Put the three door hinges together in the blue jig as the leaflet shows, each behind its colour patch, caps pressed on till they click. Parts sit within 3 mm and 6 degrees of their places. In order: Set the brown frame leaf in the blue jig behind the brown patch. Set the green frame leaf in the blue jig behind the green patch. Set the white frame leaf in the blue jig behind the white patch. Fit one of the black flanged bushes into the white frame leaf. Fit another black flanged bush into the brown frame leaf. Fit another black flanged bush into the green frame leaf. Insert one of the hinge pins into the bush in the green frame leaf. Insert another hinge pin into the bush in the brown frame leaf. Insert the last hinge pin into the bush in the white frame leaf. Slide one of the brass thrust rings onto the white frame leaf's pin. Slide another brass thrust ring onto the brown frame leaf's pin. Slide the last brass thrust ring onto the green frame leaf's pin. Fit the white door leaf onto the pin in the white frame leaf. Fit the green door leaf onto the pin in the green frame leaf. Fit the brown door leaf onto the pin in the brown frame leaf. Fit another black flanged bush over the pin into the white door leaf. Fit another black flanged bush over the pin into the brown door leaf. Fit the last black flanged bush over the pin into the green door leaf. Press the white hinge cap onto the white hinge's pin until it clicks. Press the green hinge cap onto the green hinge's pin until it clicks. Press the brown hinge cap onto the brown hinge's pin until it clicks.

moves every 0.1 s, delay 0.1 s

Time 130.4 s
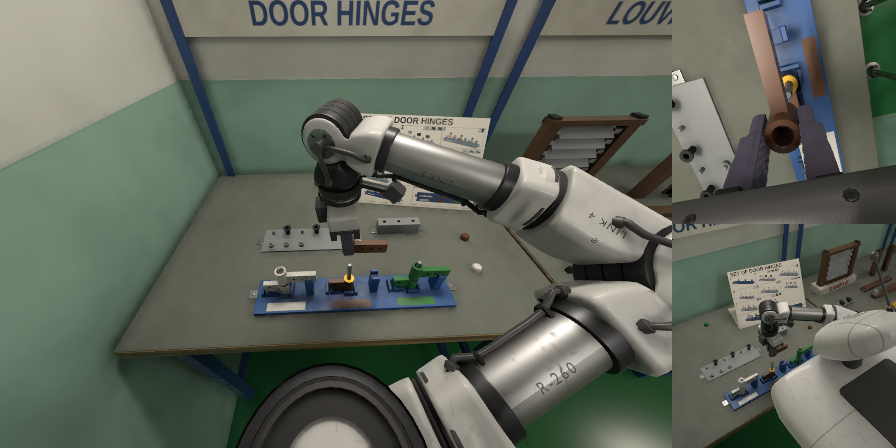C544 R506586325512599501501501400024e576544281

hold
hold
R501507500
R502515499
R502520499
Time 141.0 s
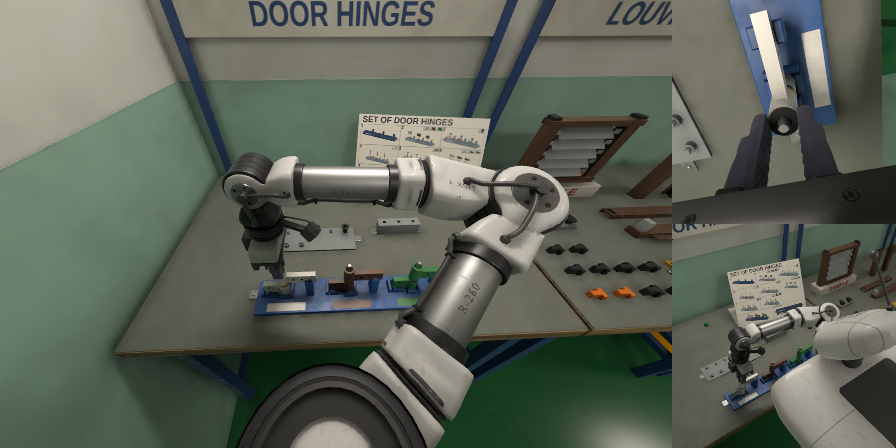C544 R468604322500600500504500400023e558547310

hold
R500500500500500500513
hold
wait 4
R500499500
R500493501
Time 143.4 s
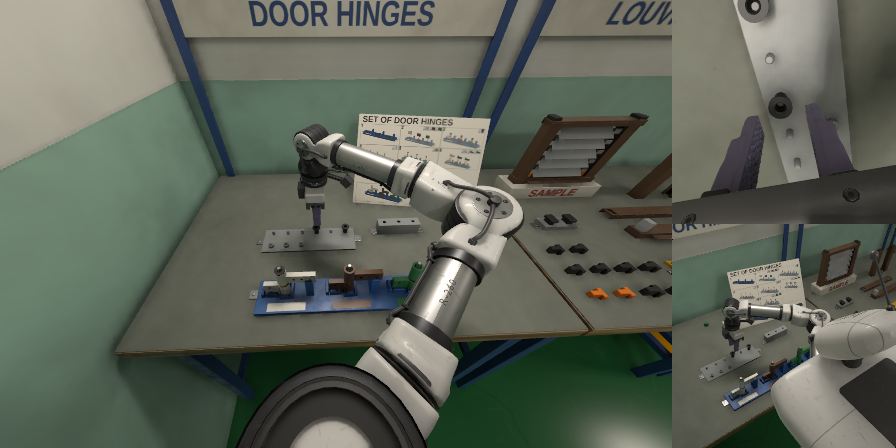C544 R486612373499600500505500400036e556559316

hold
hold
R498505501
R497511501500500499500
R496517502
R496518502
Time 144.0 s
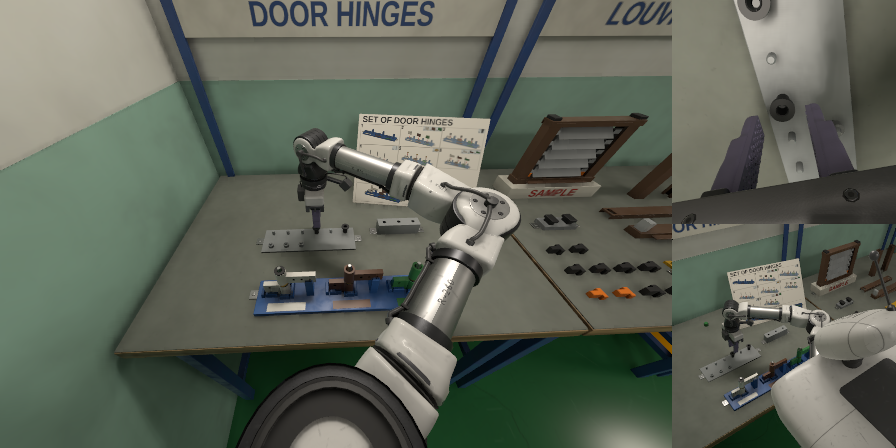C544 R485615374500600500505500400036e556560317

R498515501
R499510500
R500505500
hold
hold
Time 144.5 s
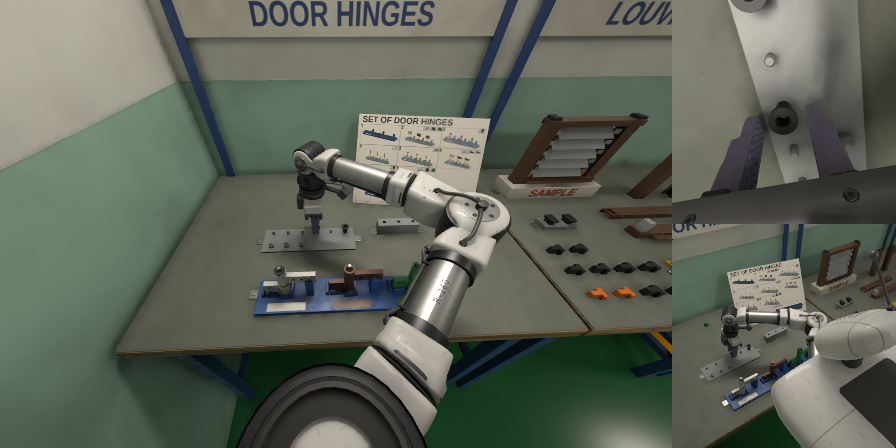C544 R484621374500600500505500400036e555563318

R500500500500500500485
hold
hold
hold
hold
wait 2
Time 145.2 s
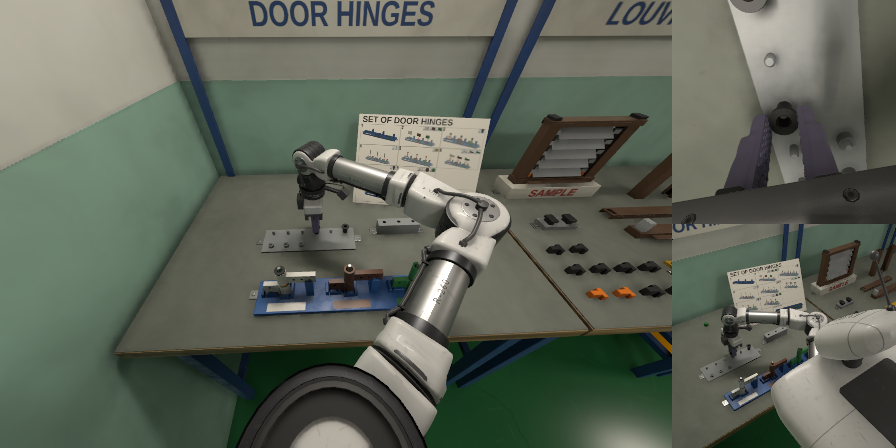C544 R484622374500600500505500400023e555564318

hold
R500494500500500500497
R500488500
R501484498
R502481496
R505476488
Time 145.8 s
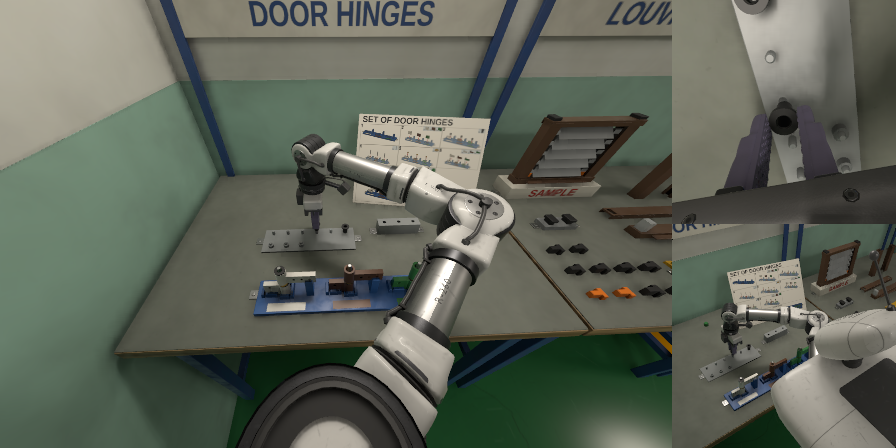C544 R484616374500600500505500400023e555561317

R509471478
R515468466e520487477
R519466458
R521468453500501500500
R522471451
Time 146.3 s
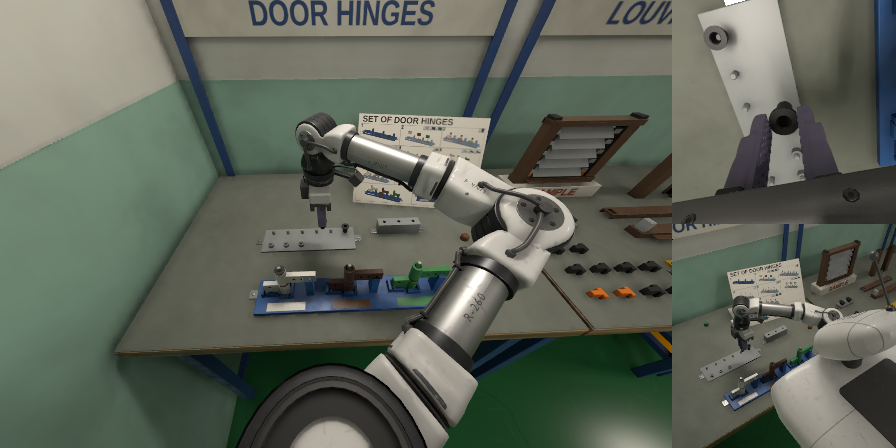C544 R491600358500600501505501400023e563554307

R522474450500500500500
R522476450
R522480451
R521485454
R515493466
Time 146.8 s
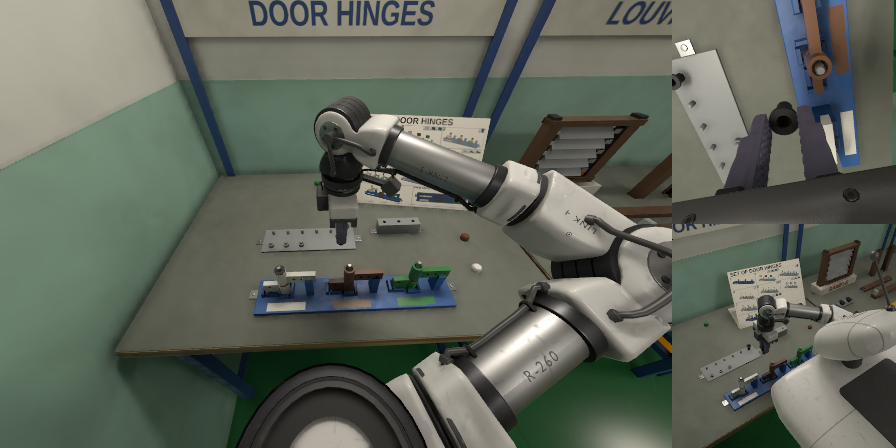C544 R503587331500600502504502400023e576549285

R509500480499500499500
R504503492
hold
R500500499
hold
R500501500
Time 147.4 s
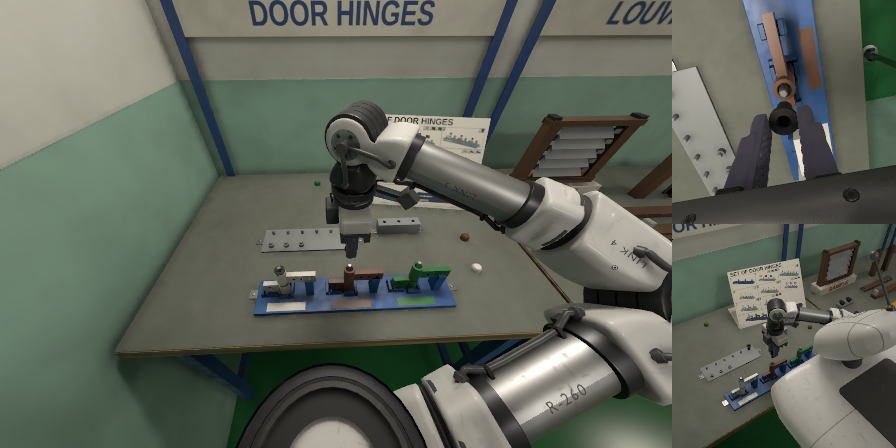C544 R507586323501600502505502400023e580550277

R500508501e500496496
R500515502499500501500e500491491
R501516501e501495492
R501514501
R500511501
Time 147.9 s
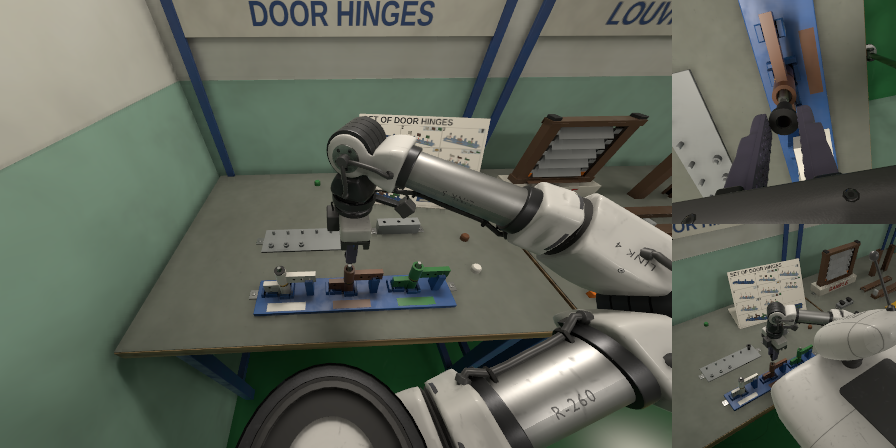C544 R507592324500600501504501400023e581549274

R500508500
R500507500
R500508500
R500510500
R500512500
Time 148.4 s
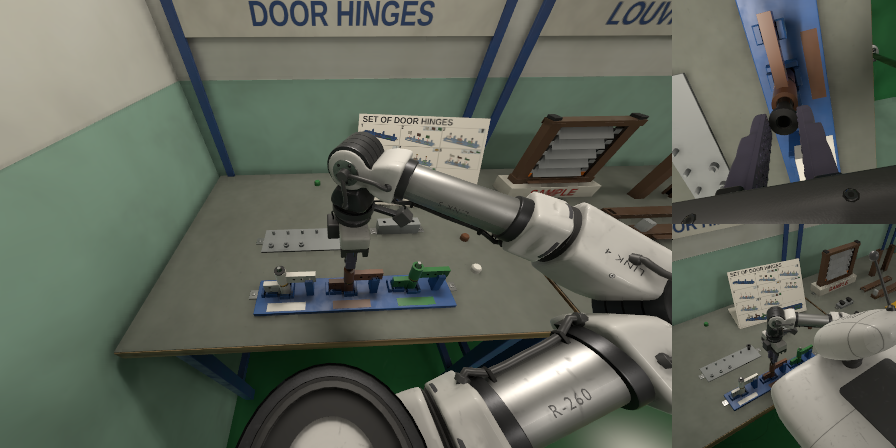C544 R507597324500600501504501400023e581551274

R501512500
R501512499
R500509500
R500506500
R500503500
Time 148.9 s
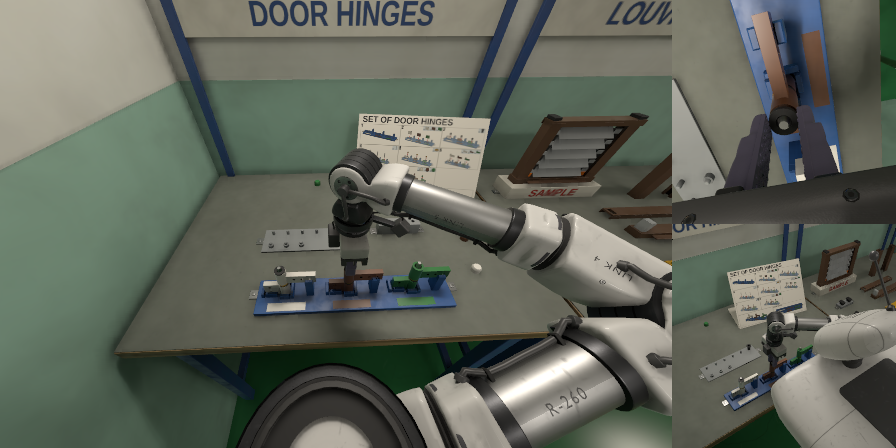C544 R507603324500600501504501400023e582554274

R500501500
hold
hold
R500500500500500500513
hold
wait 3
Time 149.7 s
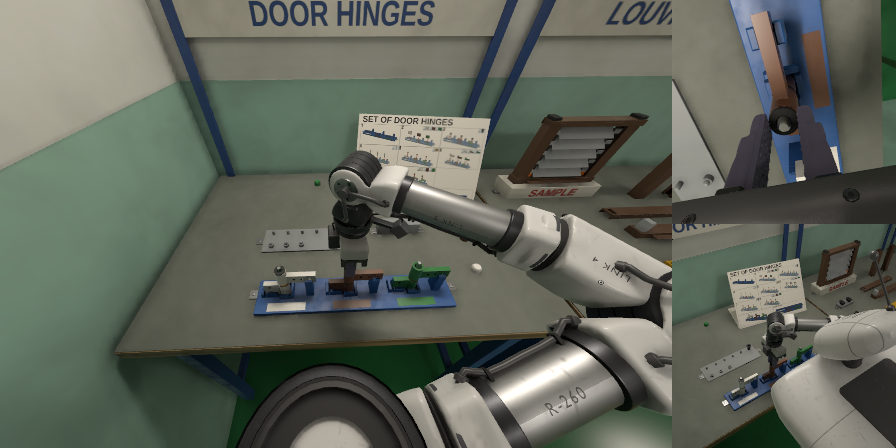C544 R507603324500600501504501400023e582554274

hold
R500497500
R500490500
R500485507
R501483519
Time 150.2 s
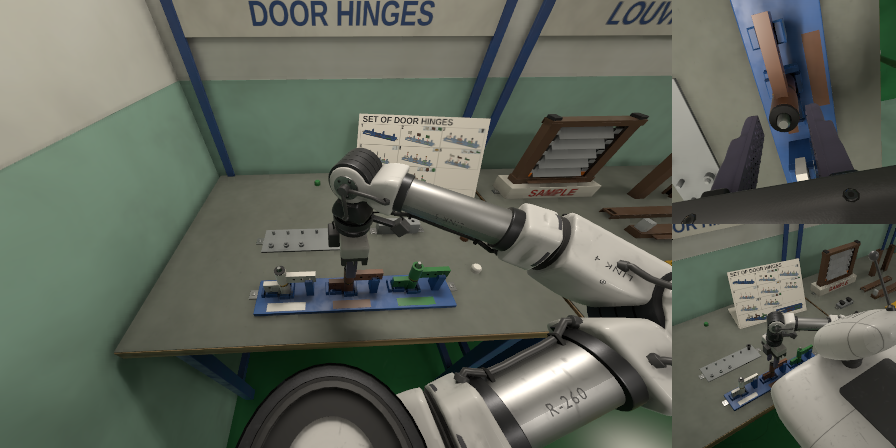C544 R507601324500600501504501400036e582553274

R501486532
R501493545
R502500553
R502506555
R502512554
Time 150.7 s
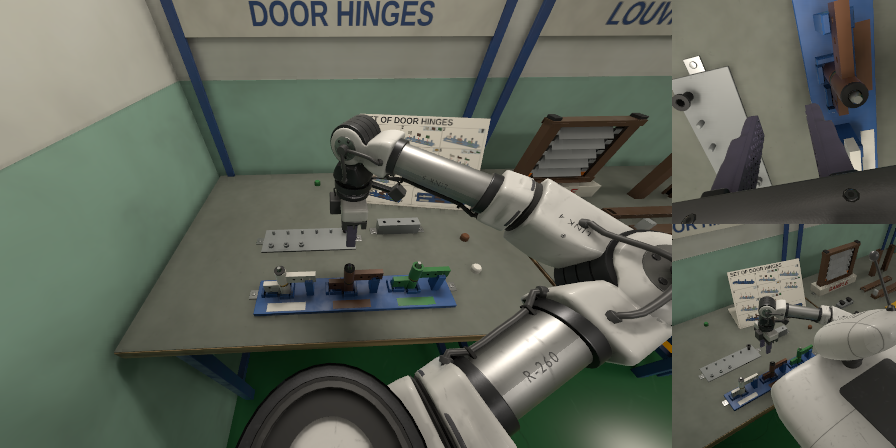C544 R508596343500600500504500400036e577551286

R502517553
R502522549
R501527543
R501526531
R501521516
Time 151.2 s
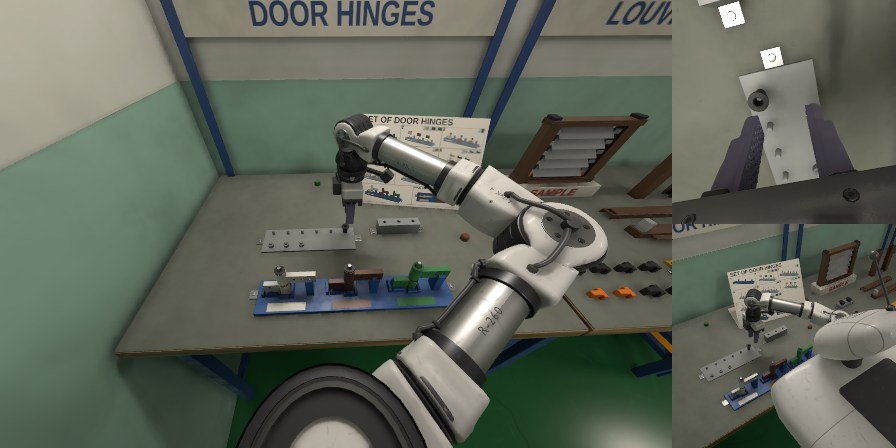C544 R508606370500600500504500400036e568556302

R500514506
R500506502
hold
hold
hold
R498506501
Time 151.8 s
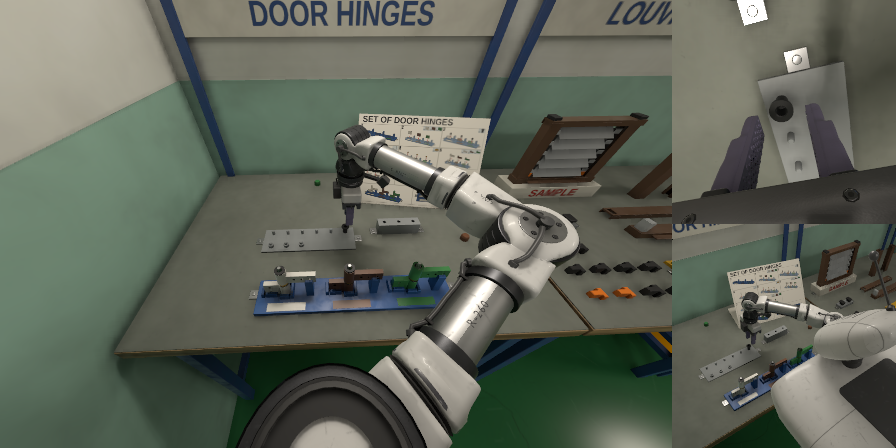C544 R508612374500600501504501400036e567559305

R496512502
R495517502499500500500
R495519502
R497516502
R499511501
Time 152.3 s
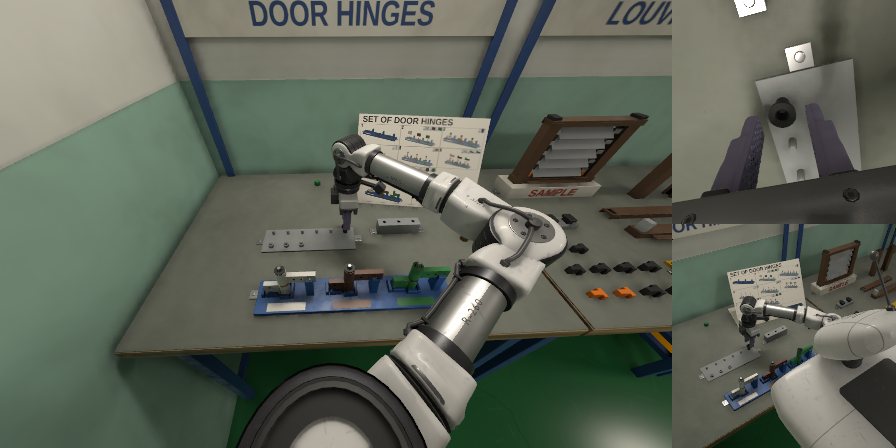C544 R507619375500600500504500400036e566562307

R500505500
hold
hold
R500500500500500500485
hold
hold
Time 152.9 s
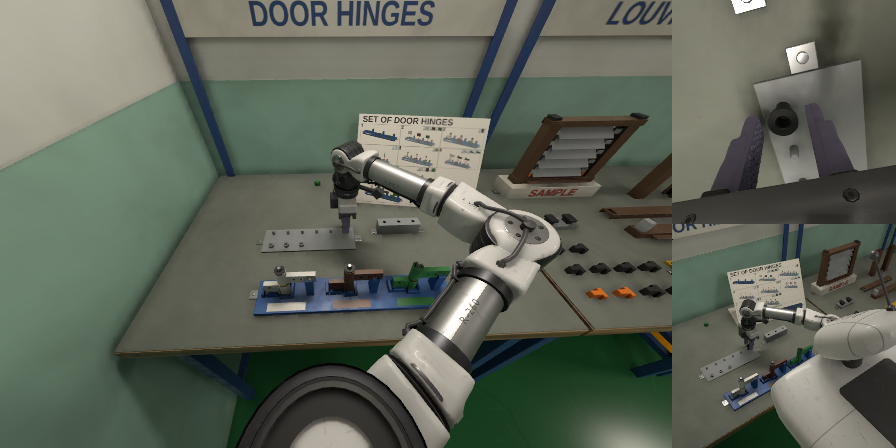C544 R506622375500600500504500400036e566564307

hold
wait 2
R501500500500500500497
hold
R500500500
hold
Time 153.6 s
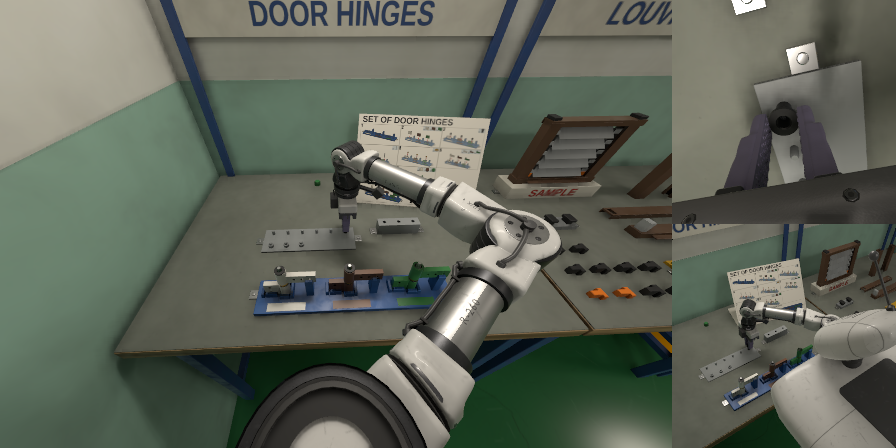C544 R506622375500600500504500400023e566564307

hold
R500495500
R500489500
R501485499
R502483497
R507479491
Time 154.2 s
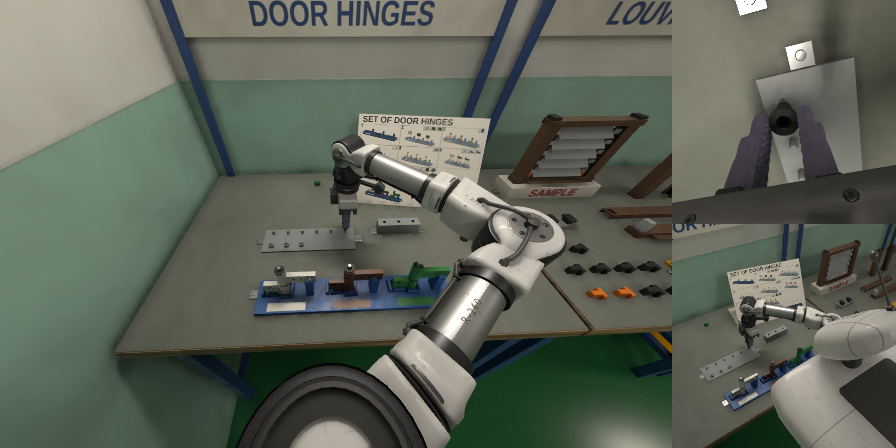C544 R507617375500600500504500400023e566562307

R512475484
R519471474
R526470466
R530472462
R531474460
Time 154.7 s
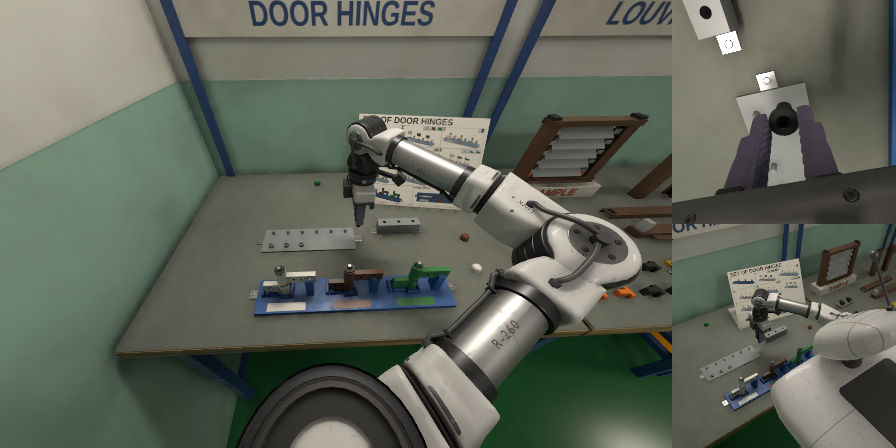C544 R516602362500600500504500400023e573555295

R532476459
R533477458
R533479458
R533481458e510491446
R531485459e505486443
